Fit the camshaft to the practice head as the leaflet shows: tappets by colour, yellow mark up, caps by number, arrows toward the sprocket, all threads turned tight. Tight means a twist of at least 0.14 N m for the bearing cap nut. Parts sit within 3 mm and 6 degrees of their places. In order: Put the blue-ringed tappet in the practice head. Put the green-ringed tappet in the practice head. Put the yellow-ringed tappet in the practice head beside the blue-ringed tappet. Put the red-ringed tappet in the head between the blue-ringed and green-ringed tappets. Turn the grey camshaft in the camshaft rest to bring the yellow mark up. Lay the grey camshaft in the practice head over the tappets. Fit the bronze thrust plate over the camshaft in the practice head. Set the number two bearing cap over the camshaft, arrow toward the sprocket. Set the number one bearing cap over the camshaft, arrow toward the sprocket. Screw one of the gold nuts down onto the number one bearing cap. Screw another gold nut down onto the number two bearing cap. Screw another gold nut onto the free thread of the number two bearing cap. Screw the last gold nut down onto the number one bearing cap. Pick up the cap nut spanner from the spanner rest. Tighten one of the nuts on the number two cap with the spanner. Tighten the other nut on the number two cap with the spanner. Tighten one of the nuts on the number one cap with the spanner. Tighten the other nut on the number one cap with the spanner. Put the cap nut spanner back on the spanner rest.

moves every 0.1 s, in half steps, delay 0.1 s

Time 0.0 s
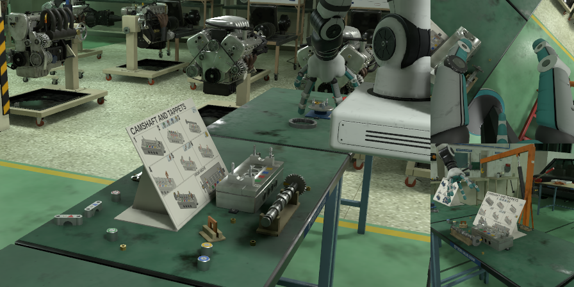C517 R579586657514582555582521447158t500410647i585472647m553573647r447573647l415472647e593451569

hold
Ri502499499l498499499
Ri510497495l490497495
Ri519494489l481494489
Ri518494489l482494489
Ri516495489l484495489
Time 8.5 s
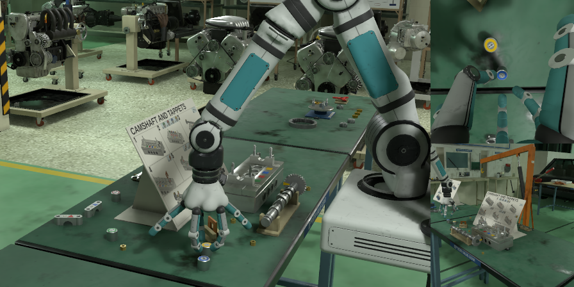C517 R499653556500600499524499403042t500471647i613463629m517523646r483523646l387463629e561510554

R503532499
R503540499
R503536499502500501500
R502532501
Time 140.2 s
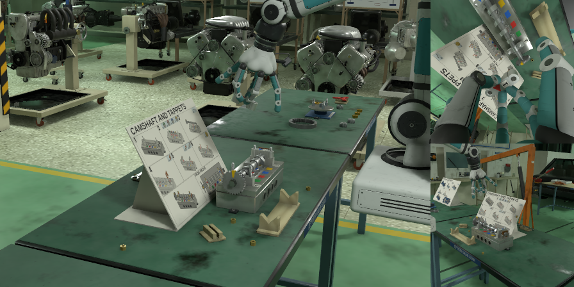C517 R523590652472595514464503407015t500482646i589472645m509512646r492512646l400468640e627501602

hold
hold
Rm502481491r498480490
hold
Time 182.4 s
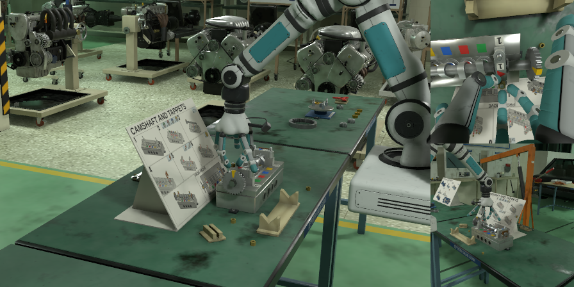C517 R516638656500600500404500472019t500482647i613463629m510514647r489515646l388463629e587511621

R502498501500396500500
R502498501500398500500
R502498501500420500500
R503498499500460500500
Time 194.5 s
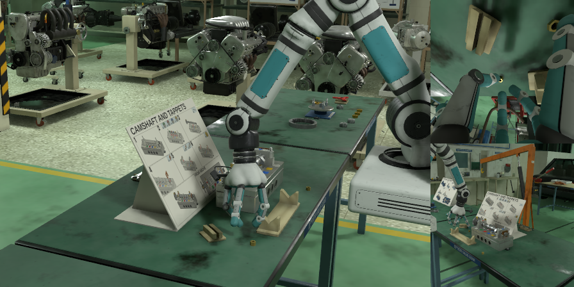C517 R526658596509596472600491501027t500479646i613463629m512517646r487517647l387463629e578514607

R503514497
R503508497
hold
R503500499
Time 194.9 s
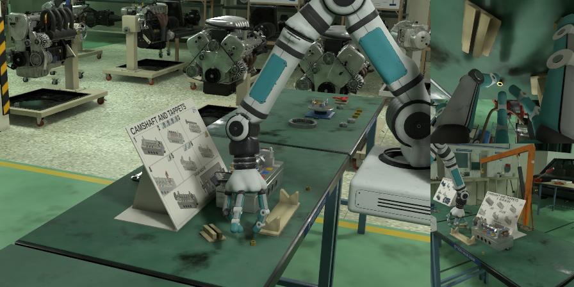C517 R526661595509596472600491501027t500479646i613463629m512517646r487517647l387463629e575516607

R500500489
R498498478
R496498471i499500500
R497498473
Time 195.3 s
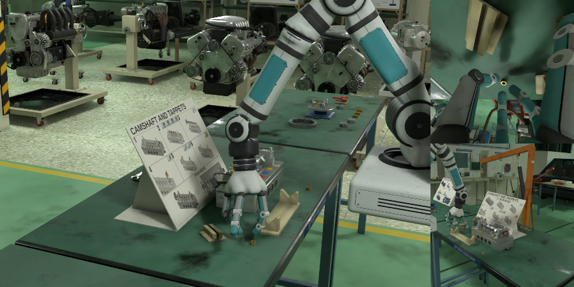C517 R525661591509596473600491501027t500479646i614463628m512517646r487517647l387463629e575516606

R499498485i499500501
Ri500499500
Ri499500501
hold
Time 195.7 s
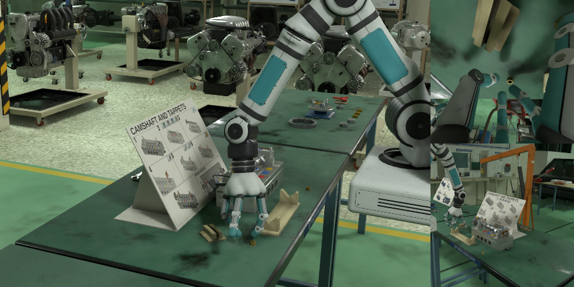C517 R525661589509596472600491501027t500479646i613463628m512517646r487517647l387463629e575516604

R502496501
R502476501
R500454506501498503500
R495440524513486518500
R491440546524476532500
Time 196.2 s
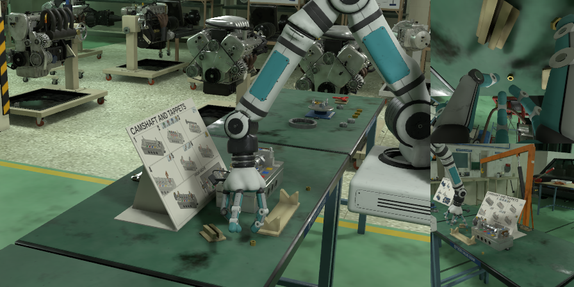C517 R524657589508596473600492502027t500479646i612463629m512517646r487517647l387463629e579513604

R484456573530472535500
R474476593531470524500
R468502597525472503500
R470522587518476485500
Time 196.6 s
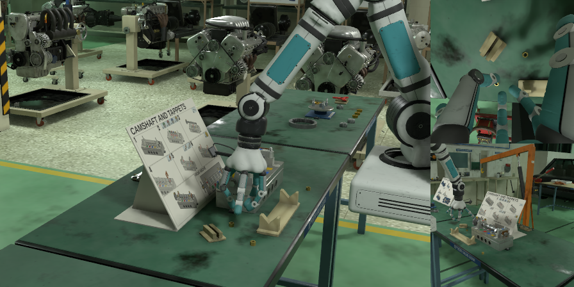C517 R520648604490599492597511522027t500479646i612463629m512517646r487517647l387463629e591507605

R481538557511484483500
R493542525
R502528507503498497500
hold
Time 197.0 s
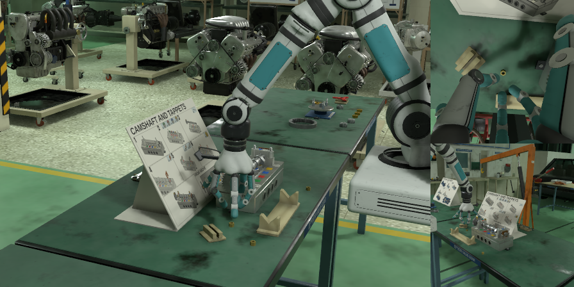C517 R515654616500600499594501534027t500479646i612463629m512517646r487517647l387463629e580513608

hold
hold
R502516501
R502532501
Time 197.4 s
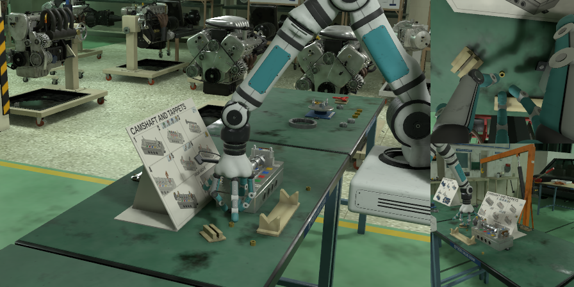C517 R516656616500600500594500534027t500479646i612463629m512517646r487517647l387463629e579513608

R502538501
R502536501
R502532501
R502526501
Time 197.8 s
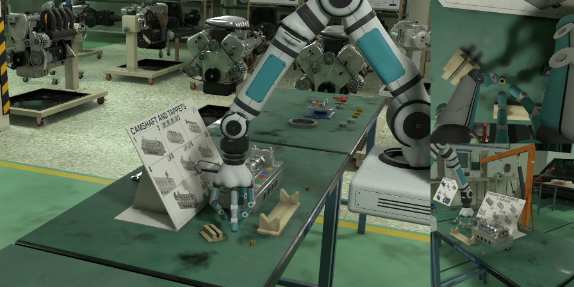C517 R516663616500600500594500534027t500479646i612463629m512517646r487517647l387463629e574517609

R502516501
R502504501
hold
hold
Rt500503500m498497500r502498500
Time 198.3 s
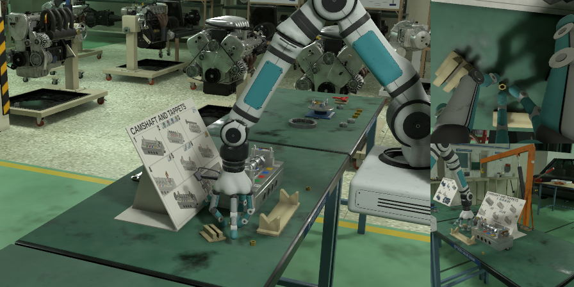C517 R515667616500600500594500534026t500479646i612463629m512517646r488517646l387463629e571519609

Rt500504500m498496500r503496500
Rt500504500m497496500
Rt500504500m497496500r503496500
Rt500504500m497496500r503496500
Rt500504500m497496500r503496500
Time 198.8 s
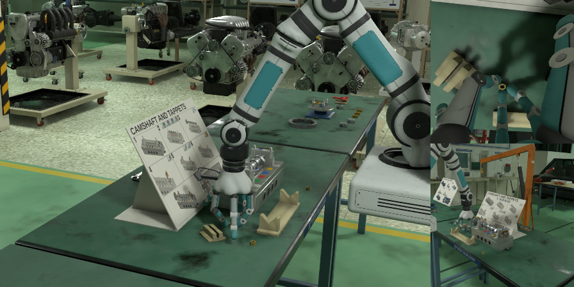C517 R515667616500600500594500534017t500484646i612463629m510513647r490513646l387463629e571519609

Rt500504500m497496500r503496500
Rt500501499m499499499r501499499
Rt500505497i498501502m497496497r503496497l501501501
Rt500508495i495502504m496494495r505494495l505502504
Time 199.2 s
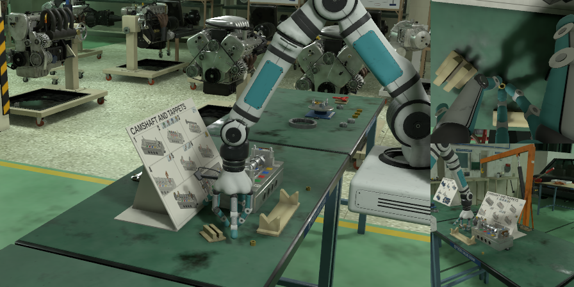C517 R516667616500600500594500534011t500486647i612463629m508511647r492511647l387463629e571519609

R502484501t500510494i494502505m495493495r505493495l507502506
R504458501i494502505l506502505
R505430504499496502500t500508496i494502505m496495497r504494497l506502505
R505412508499490502500t500506497i494502504m497496498r504495497l506502505
